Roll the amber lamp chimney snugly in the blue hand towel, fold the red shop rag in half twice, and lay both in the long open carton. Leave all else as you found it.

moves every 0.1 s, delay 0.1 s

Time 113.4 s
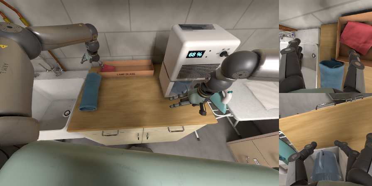C554 R570619318501599515400500506048t500466645i523602629m500532647r477603629e630523273 L407616411460584536591542502126t500576645i523425647m500426647r477425647e409535321 E506554

L498497460493498482500
L498502456493498482500
L498504454492498481500
L497504453492498481500
L498504454492498481500e467507469
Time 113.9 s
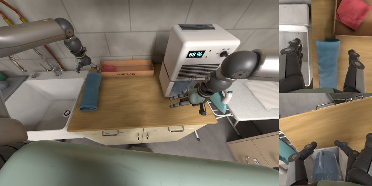C554 R570619318501599515400500506048t500466645i523602629m500532647r477603629e630523274 L406616386493597523600507502126t500576645i523425647m500426647r477425647e381534303 E506554

L498504455492498482500
L498504457493499483500
L499504463494499485500
L499503472495499489500
L500501483497499493500
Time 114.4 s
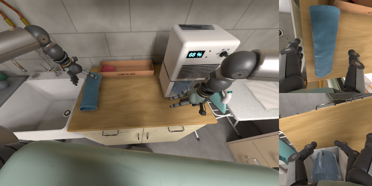C554 R570619318501599515400500506048t500466645i523602629m500532647r477603629e630523274 L406619366520597512598479506126t500576645i523425647m500426647r477425647e368540288 E506554

L501500491498500496500
hold
hold
hold
L502509499500500504500t500498500i500502500m500501500r500502500
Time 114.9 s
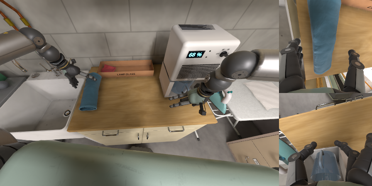C554 R570619318501599515400500506048t500466645i523602629m500532647r477603629e630523274 L406619364524597510597475506126t500576645i523425647m500426647r477425647e367541286 E506554

L504519500500500507500t500495500i500506500m500505500r500506500
L506526500499500510500t500491500i500509500m500508500r500509500
L507529500499500511500t500490500i500510500m500510500r500510500
L506528499500500510500t500497501i500499500m500501500r500499500
L503524498500500508500t500492502i500503501m500503501r500503501
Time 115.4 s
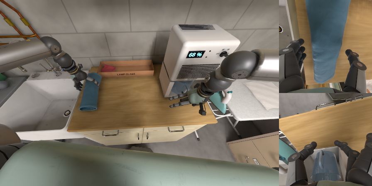C554 R570619318501599515400500506048t500466645i523602629m500532647r477603629e630523274 L408633364507599509599492506112t500566645i523436647m500436647r477436647e371543293 E506554

L502521498500500507500t500502499i500501499m500501499r500501499
L501520499500500506500t500498499m500503499e511501514
L502517499500500505500t500499498i500502499m500503499r500502499
L502511500500500504500t500496500i500502500m500502500r500501500
L501506499t500486502i500507502m500507502r500507502
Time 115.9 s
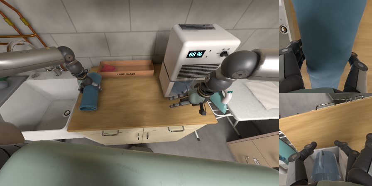C554 R570619318501599515400500506048t500466645i523602629m500532647r477603629e630523274 L408643364497600508600502506108t500564645i523437646m500438646r477437647e375543298 E506554

Lt500499500i500501500m500501500r500501500
L500499498t500497500i500503500m500503500r500503500
Lt500492501i500505500m500506500r500505500
Lt500504499i500498499m500498499r500499499
Lt500504499i500499500m500499500r500499500
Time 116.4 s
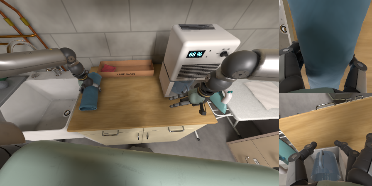C554 R570619318501599515400500506048t500466645i523602629m500532647r477603629e630523274 L409644364496600508600503506094t500556646i523443647m500444647r477443647e376544299 E506554

Lt500502498i500502499m500501499r500501499
Lt500497499m500504500r500504500
Lt500495500i500504500m500504500
Lt500495500i500505500m500505500r500505500
Lt500497500i500506500m500505500r500505500
Lm500505500r500505500
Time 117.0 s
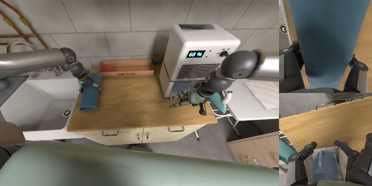C554 R570619318501599515400500506048t500466645i523602629m500532647r477603629e630523274 L409644364496600508600503506092t500556645i523446647m500446647r477445647e376544299 E506554

Lt500498500i500505500m500505500r500505500
Lt500497500i500506500m500505500r500505500
Lt500496500m500505500r500505500
Lt500496500i500505500m500505500r500505500
Lt500496500i500505500m500505500r500505500
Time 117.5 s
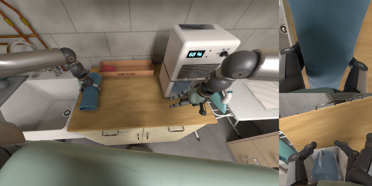C554 R570619318501599515400500506048t500466645i523602629m500532647r477603629e630523274 L409644364496600508600503506081t500553645i523454646m500454647r477453647e376544299 E506554

Lt500496500i500505500m500505500r500505500
Lt500495500i500505500m500505500r500505500
Lt500495500i500505500m500505500r500505500
Lt500495500i500505500m500505500r500505500
Li500505500m500505500r500505500
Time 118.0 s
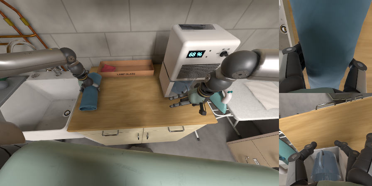C554 R570619318501599515400500506048t500466645i523602629m500532647r477603629e630523274 L408644364496600508600503506070t500548645i523460646m500460647r477460647e376544299 E506554

Lt500495500i500505500m500505500r500505500
Li500505500m500505500r500505500
Lt500499500i500505500m500505500r500505500
Li500505500m500505500r500505500
Li500505500m500505500r500505500
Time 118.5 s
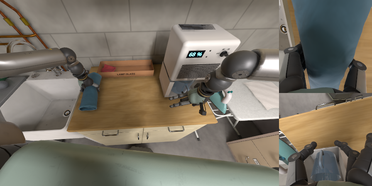C554 R570619318501599515400500506048t500466645i523602629m500532647r477603629e630523274 L408644364496600508600503506066t500546645i523464647m500463647r477466647e376544299 E506554

Lt500499500i500505500m500505500r500505500
Lt500499500i500505500m500505500r500505500
Lt500499500i500505500m500505500r500506500
Li500505500m500506500
Li500506499r500506499
Lm500506499r500507499
Li500506499m500506499
hold
Lt500497501m500506500r500506500
Li500505500
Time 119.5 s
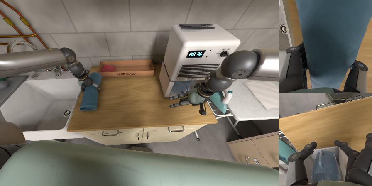C554 R570619318501599515400500506048t500466645i523602629m500532647r477603629e630523274 L408644364496600508600503506066t500552645i523469647m500468647r477474648e376544299 E506554

Lr500507500
Lt500497500i500505500m500506499r500508499
Li500506499m500507499r500505498
Li500506499r500503498
Li500506499
Lm500502499r500502499
Li500506500r500501500
Lt500491501i500503499m500504499r500503499
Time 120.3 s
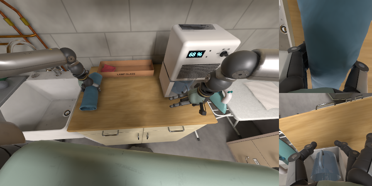C554 R570619318501599515400500506048t500466645i523602629m500532647r477603629e630523274 L408644364496600508600503506066t500554644i523471647m500470647r477475647e376544299 E506554

Lt500484500i500506498m500508498r500507498
Lt500478499i500510497m500511497r500510497
Lt500479499
Lt500481499i500510498m500511498r500510498
Lt500483499i500510498m500512498r500510498
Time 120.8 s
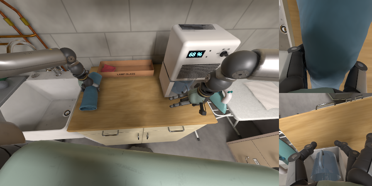C554 R570619318501599515400500506048t500466645i523602629m500532647r477603629e630523274 L409644364496600508600503506057t500546644i523472646m500471646r477476646e376544299 E506554

L500496499t500483499r500511498
L500493499i500511498
L500488499500500498500
L499483499501500496500t500483499
L497477499501499491500
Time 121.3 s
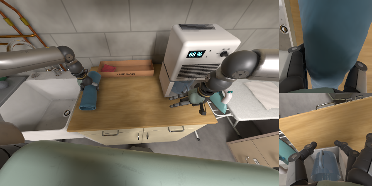C554 R570619318501599515400500506048t500466645i523602629m500532647r477603629e630523274 L408640364498600508600501506057t500545644i523473646m500471646r477477647e375543298 E506554

L496472498501499486500
L496474498501500486500m500512498
L497480499501500489500
L499488500500500493500
L500494500r500511497
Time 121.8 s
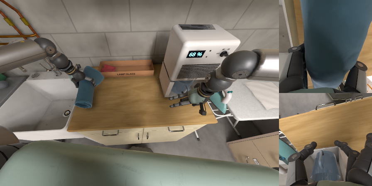C554 R570619318501599515400500506048t500466645i523602629m500532647r477603629e630523274 L407629364520597510598479507056t500545644i523473646m500471646r477477647e368543288 E506554

hold
hold
hold
hold
hold
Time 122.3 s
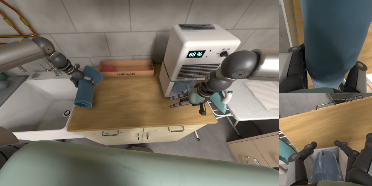C554 R570619318501599515400500506048t500466645i523602629m500532647r477603629e630523274 L407629364520597510598479507056t500545644i523473646m500471646r477477647e368543288 E506554

hold
hold
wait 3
L507496499500498500500
L514492500500495499500
L525487502500490497500
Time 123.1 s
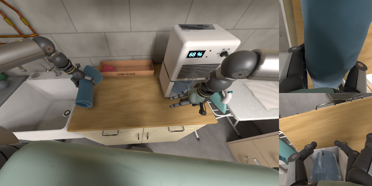C554 R570619318501599515400500506048t500466645i523602629m500532647r477603629e630523274 L409628364520597510597479509056t500545644i523473646m500471646r477477647e368543288 E506554

L536483503499485496500
L545480504499482496500
L549478505499480496500e512491516
L550477505500479495500e514490517
L551477505500479494500e516490518
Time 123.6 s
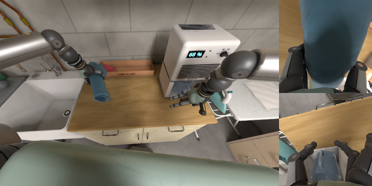C554 R570619318501599515400500506048t500466645i523602629m500532647r477603629e630523274 L433618367524596517586471541056t500545644i523473646m500472646r477477647e373540295 E506554

L550478506500479494500
L548479507500478495500m500512498
L546480511501478496500t500483499
L542483515502478496500
L538485519504478496500i500511498
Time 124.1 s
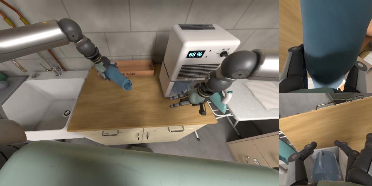C554 R570619318501599515400500506048t500466645i523602629m500532647r477603629e630523274 L456608372523593527564465569056t500545644i523473646m500472646r477478646e382536304 E506554

L536486521506478497500
L534486523506478497500
L535486523506478497500
L533488524506478497500
L531489525506478498500e547492521
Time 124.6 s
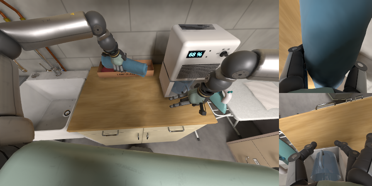C554 R570619318501599515400500506048t500466645i523602629m500532647r477603629e630523274 L477601387513588545525453585055t500545644i523473647m500472646r477478646e404531319 E506554

L524492527505481498500e545493517
L517496531505484498500
L506503532505487499500
L500509530504490500500
L498517524503493500500
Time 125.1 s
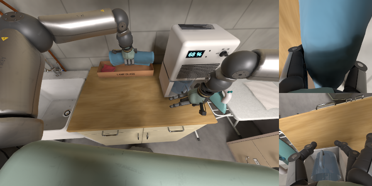C554 R570619318501599515400500506048t500466645i523602629m500532647r477603629e629523274 L485601404500584554500446584055t500545644i523472647m500472646r477478646e423531325 E506554

L498523516502496500500
L498529509502498500500
L498531505
L497531507
L498528512
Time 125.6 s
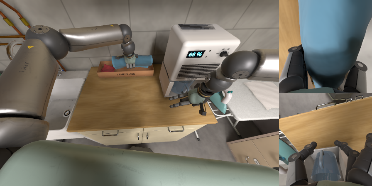C554 R570619318501599515400500506048t500466645i523602629m500532647r477603629e629523273 L484616410498583556497444583055t500545644i523472647m500472646r477478646e426538328 E506554

L499524518
L498521522
L498518524
L498516524
L498514522
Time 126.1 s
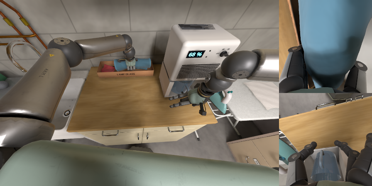C554 R570619318501599515400500506048t500466645i523602629m500532647r477603629e629523273 L484629422498583556497444583055t500545644i523472647m500472646r477478646e433548329 E506554

L498513518
L498513514
L498512512
L498511509
L499509507
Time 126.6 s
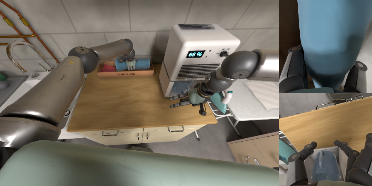C554 R570619318501599515400500506048t500466645i523602629m500532647r477603629e629523273 L483637431498583556497444583055t500545644i523472647m500472646r477478646e445555330 E506554

L499506504
L498502502t500483499
L498501500
hold
hold
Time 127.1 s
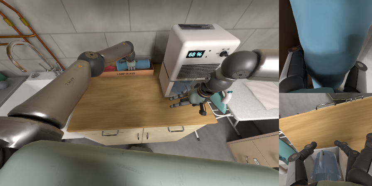C554 R570619318501599515400500506048t500466645i523602629m500532647r477603629e629523273 L483640434498583556496444583055t500545644i523472647m500472646r477478646e451560329 E506554

hold
hold
hold
L497498496
hold
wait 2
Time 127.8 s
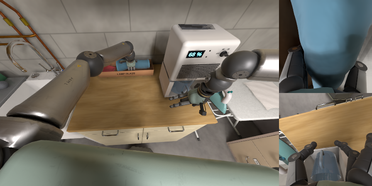C554 R570619318501599515400500506048t500466645i523602629m500532647r477603629e629523273 L483640434498583556496444583055t500545644i523472647m500472646r477478646e450559329 E506554

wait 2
Lt500487500i500506499m500506499r500504499
Lt500498502i500491501m500491501r500487502
Lt500508502i500477501m500477501r500472501
Lt500511501i500476500m500476500r500470500
Lt500513500i500474499m500475499r500473498
Lt500515499i500476497m500477498r500475497
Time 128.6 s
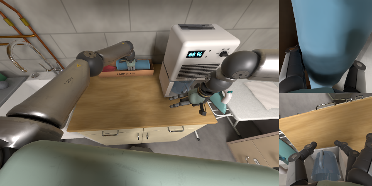C554 R570619318501599515400500506048t500466645i523602629m500532647r477603629e629523274 L483639434498583556496444582067t500545645i523461648m500461647r477461648e450559329 E506554

Lt500516498i500477496m500478497r500477496
Lt500518498i500478496m500479497r500478496
Lt500520498i500479497m500480497r500479497
Lt500522497m500481497r500481497
Lt500523497i500482498
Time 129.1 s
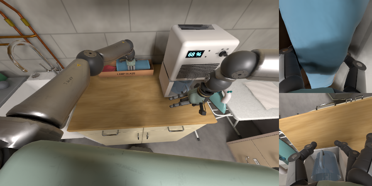C554 R570619318501599515400500506048t500466645i523602629m500532647r477603629e629523275 L483637435498583556496444583081t500547645i523448645m500448646r477447645e451558330 E506554

Lt500515498m500484498
Lt500505499i500486498m500486498r500486498
Lt500504499r500487498
Li500487498m500487498
Li500488499r500489499
Lt500504500m500488499
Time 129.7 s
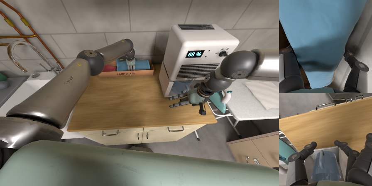C554 R570619318501599515400500506048t500466645i523602629m500532647r477603629e629523275 L483636435498583556496444583096t500557644i523444646m500443646r477443646e451558330 E506554

L499512496t500503500m500489499r500490499
L499511496500500501500i500489499r500491499
L499510496m500490499
Li500490499r500492500
L498509495t500502500m500491499
L498508495r500493499
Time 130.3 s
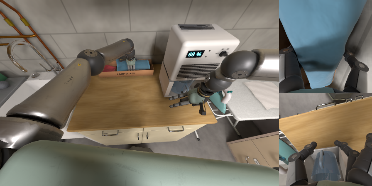C554 R570619318501599515400500506048t500466645i523602629m500532647r477603629e629523274 L483636435498583556496444583096t500557645i523444647m500443647r477443646e451558330 E506554

L498507495t500501500i500491498m500492498r500493499
Li500492498m500493498r500494499
L498505496t500499500
L498504496t500498500i500493498m500495499r500495499
L499503496i500494498
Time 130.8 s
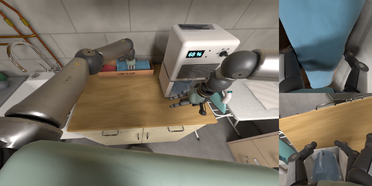C554 R570619318501599515400500506048t500466645i523602629m500532647r477603629e629523274 L483636434498583556496444583099t500558645i523443647m500442646r477443647e450557330 E506554

L499499495t500498500i500496499m500497500r500496499
L499493494499500500500i500497499m500498500r500497499
L499484495497500500500i500501500m500501500r500499499
L499475495496501499500i500506501m500505500r500505500
L499471493496500500500i500507501m500506500
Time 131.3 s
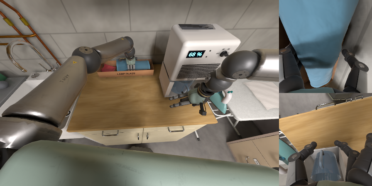C554 R570619318501599515400500506048t500466645i523602629m500532647r477603629e629523273 L483632432498585553496447585098t500556645i523439645m500440646r477440646e449553329 E506554

L497470490496500500500i500506501m500505501r500505501
L497469483496500500500
L493469474496500500500e475473499
L491469467496500499500m500501500
L489470464496500499500
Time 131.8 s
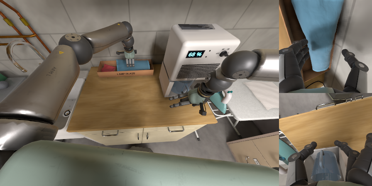C554 R570619318501599515400500506048t500466645i523602629m500532647r477603629e629523273 L481615424498588547497453588093t500556645i523445646m500446647r477446647e438540329 E506554

L491475470
L494483479498500500500
L497492488
L499497495
hold
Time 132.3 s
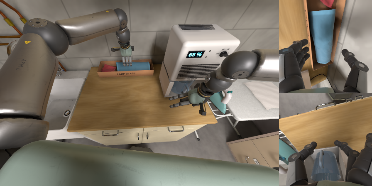C554 R570619318501599515400500506048t500466645i523602629m500532647r477603629e629523274 L478606413498590544496455589092t500556645i523445646m500446647r477446647e429534327 E506554

hold
hold
hold
L500500499
hold
hold
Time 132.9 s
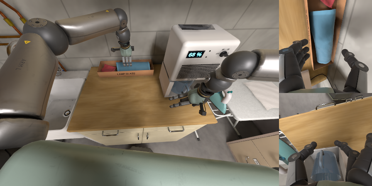C554 R570619318501599515400500506048t500466645i523602629m500532647r477603629e629523274 L479606413498590544496456590092t500556645i523445646m500446647r477446647e429534327 E506554

L499500499
hold
hold
hold
hold
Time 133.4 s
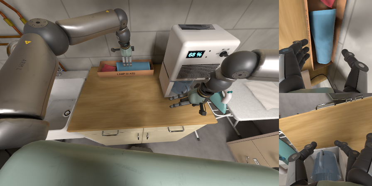C554 R570619318501599515400500506048t500466645i523602629m500532647r477603629e629523274 L478606413498590544496456590092t500556645i523445646m500446647r477446647e429534327 E506554

hold
hold
hold
hold
hold
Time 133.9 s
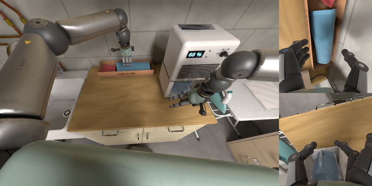C554 R570619318501599515400500506048t500466645i523602629m500532647r477603629e629523274 L478606413498590544496456590092t500556645i523445646m500446647r477446647e429534327 E506554

done
